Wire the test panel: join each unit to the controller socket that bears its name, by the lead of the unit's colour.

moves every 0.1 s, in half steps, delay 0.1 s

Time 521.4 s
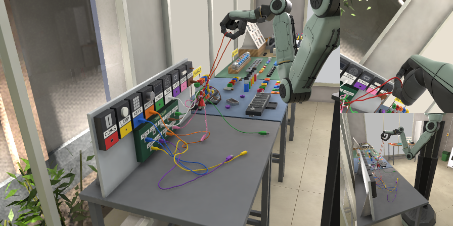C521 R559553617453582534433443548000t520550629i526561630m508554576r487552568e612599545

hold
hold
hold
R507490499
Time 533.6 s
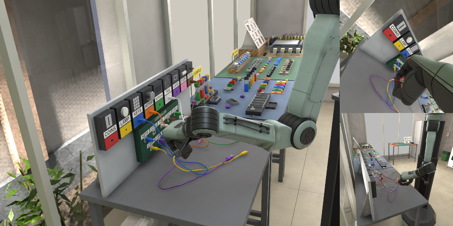C521 R497629486508592539437474574000t520550629i525561631m508554576r487552568e589610478

R498498491
R497500484
R496500480
R495498475
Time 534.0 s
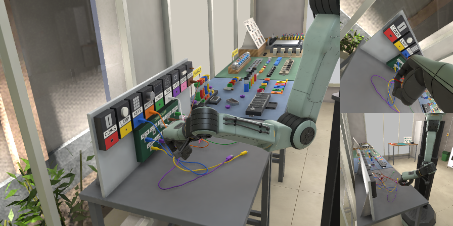C521 R496629485508592539438474574000t520550629i525561631m508554576r487552568e588610477

R497498477
R496498483
R497498487
hold
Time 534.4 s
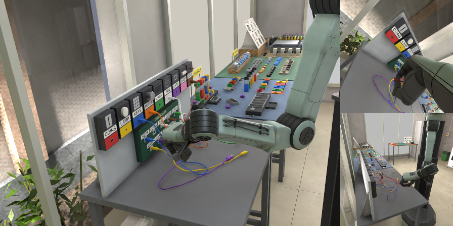C521 R496629482508592539438474574000t520550629i525561631m508554576r487552568e587609476

hold
hold
hold
hold
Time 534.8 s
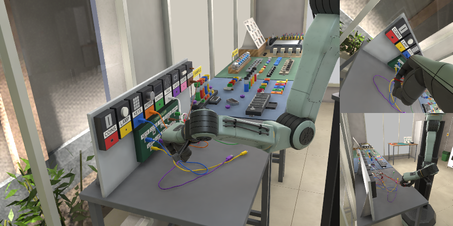C521 R496629481508592539438474574000t520550629i525561631m508554576r487552568e587609476

hold
hold
hold
hold
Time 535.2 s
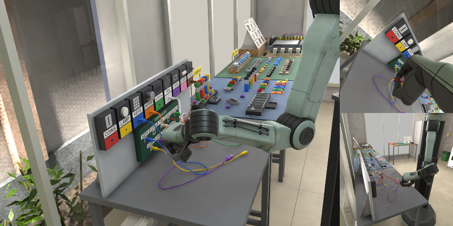C521 R496629481508592539437474574000t520550629i525561631m508554576r487552568e587609476

hold
R497498487
R496498480
R497498477
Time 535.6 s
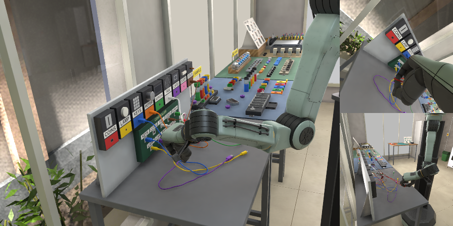C521 R495629480508592539438474574000t520550629i525561631m508554576r487552568e586609475

R497498477
R496498483
hold
hold
